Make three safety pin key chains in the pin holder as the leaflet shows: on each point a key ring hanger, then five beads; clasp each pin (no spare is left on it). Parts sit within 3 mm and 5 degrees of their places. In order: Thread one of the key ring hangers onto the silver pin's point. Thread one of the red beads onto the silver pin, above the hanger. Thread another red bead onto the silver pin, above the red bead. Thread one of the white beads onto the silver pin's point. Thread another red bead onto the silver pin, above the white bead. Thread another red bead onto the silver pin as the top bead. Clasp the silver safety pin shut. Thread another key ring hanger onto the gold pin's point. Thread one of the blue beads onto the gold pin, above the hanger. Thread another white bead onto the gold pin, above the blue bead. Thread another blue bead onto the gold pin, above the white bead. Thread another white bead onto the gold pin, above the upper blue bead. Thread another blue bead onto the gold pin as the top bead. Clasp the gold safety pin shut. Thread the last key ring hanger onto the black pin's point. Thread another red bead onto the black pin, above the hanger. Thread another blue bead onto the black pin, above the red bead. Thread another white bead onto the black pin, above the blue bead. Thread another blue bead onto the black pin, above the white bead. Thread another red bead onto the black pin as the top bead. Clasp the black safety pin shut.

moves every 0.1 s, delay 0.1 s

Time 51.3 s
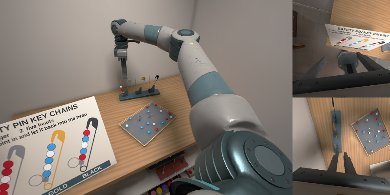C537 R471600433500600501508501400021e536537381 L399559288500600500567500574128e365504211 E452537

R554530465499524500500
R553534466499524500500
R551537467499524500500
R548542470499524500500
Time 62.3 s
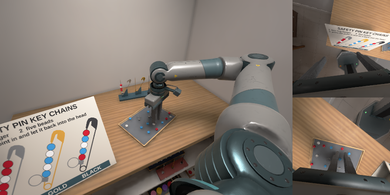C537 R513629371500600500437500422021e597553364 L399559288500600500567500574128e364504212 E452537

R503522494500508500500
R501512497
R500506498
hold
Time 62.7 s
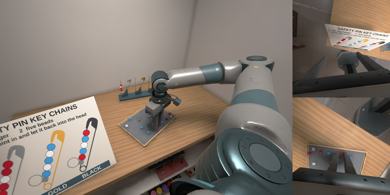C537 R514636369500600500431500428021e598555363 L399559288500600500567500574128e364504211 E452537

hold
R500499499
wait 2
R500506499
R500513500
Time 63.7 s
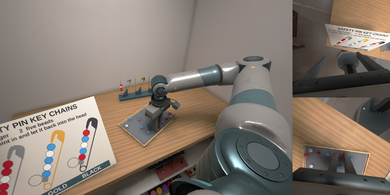C537 R514642370500600500431500428021e597555364 L399559288500600500567500574128e364504211 E452537

hold
hold
R500499499500500500491
hold
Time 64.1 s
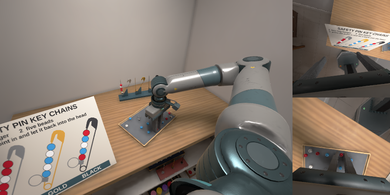C537 R514642370500600500431500428018e597556364 L399559288500600500567500574128e364504211 E452537

hold
hold
R500494499500499500497
R500485499
R499471500500496501497
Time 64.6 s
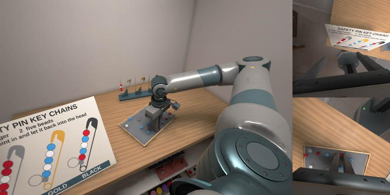C537 R514641370500600500431500428014e597555364 L399559288500600500567500574128e364504211 E452537

R497456502500494500500
R492446508500490500500
R486441516500488500500e486484509 Le500501502
R478445526500485500500
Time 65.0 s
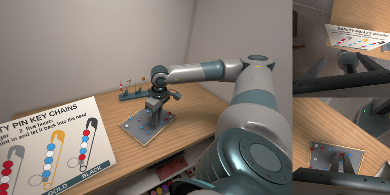C537 R513629371500600500436500423014e597554363 L399559288500600500567500574128e364504212 E452537

R472451535500483500500
R467458542500481500500
R464465546500480500500
R461469548501479500500
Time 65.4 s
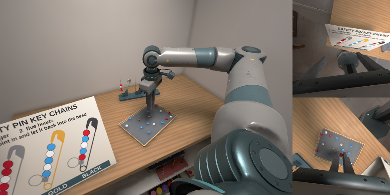C537 R504613383500600499452499412014e590548368 L399559288500600500567500574128e364504211 E452537

R460472549501478500500
R460474549501477500500e449480518
R460476550501476500500
R459477551501477500500
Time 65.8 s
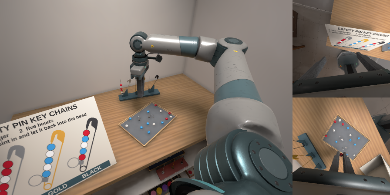C537 R492605398500600499474499403014e575543374 L399559288500600500567500574128e364504211 E452537

R459478551502477500500
R459480552502478500500
R459483552502479500500
R458485553501481500500e431490505
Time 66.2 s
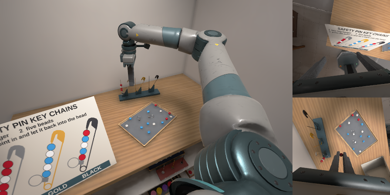C537 R479598415500600499499499400014e558537379 L399559288500600500567500574128e365504211 E452537

R458487553501482500500e424490502
R460492550502484500500e422497500
R465500544502486500500e425503497
R473508533502490500500
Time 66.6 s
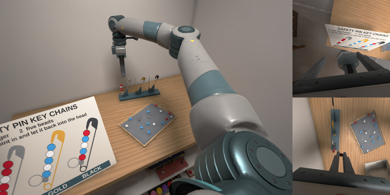C537 R464594434500600498521498402014e530535380 L399559288500600500567500574128e365504211 E452537

R484514521502493500500
R493514511502496500500
R498511504
hold
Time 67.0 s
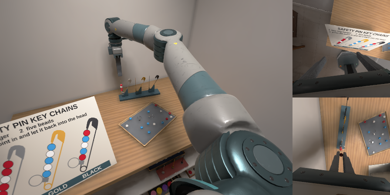C537 R460598439500600499527499404014e521537379 L399559288500600500567500574128e365504211 E452537

hold
hold
hold
R501499498
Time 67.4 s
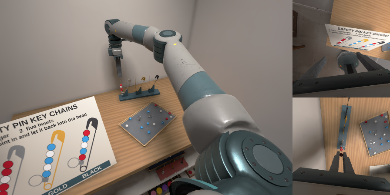C537 R460600440500600500527500404014e520537379 L399559288500600500567500574128e365504211 E452537

hold
hold
hold
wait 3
R501506498
